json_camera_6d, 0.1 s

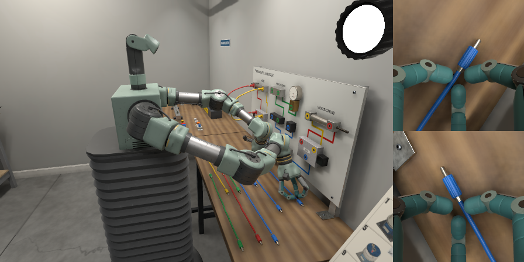R 414 275 929, 31 95 -5, -50 20 84, 16, tips 0 -16 132, 14 8 133, -14 8 132. L 346 149 1268, 11 66 75, 13 -75 64, 16, tips 0 16 132, 14 -8 132, -14 -8 132. Base. Camera 610, -4 -93 -35
{"right": {"position": [0.414, 0.275, 0.929], "rotation": [-0.809, 0.233, -0.540, -0.502, 0.203, 0.840], "gripper": 0.016, "thumb": [0.000, -0.016, 0.132], "index": [0.014, 0.008, 0.133], "middle": [-0.014, 0.008, 0.132]}, "left": {"position": [0.346, 0.149, 1.268], "rotation": [-0.984, -0.025, 0.174, 0.133, -0.754, 0.643], "gripper": 0.016, "thumb": [0.000, 0.016, 0.132], "index": [0.014, -0.008, 0.132], "middle": [-0.014, -0.008, 0.132]}, "base": [0.000, 0.000, 0.000]}

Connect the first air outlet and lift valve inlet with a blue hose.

{"right": {"position": [0.414, 0.280, 0.931], "rotation": [-0.808, 0.234, -0.540, -0.503, 0.203, 0.840], "gripper": 0.016, "thumb": [0.000, -0.016, 0.132], "index": [0.014, 0.008, 0.133], "middle": [-0.013, 0.008, 0.133]}, "left": {"position": [0.346, 0.155, 1.270], "rotation": [-0.984, -0.024, 0.175, 0.133, -0.754, 0.643], "gripper": 0.016, "thumb": [0.000, 0.016, 0.133], "index": [0.014, -0.008, 0.133], "middle": [-0.014, -0.008, 0.133]}, "base": [0.000, 0.000, 0.000]}
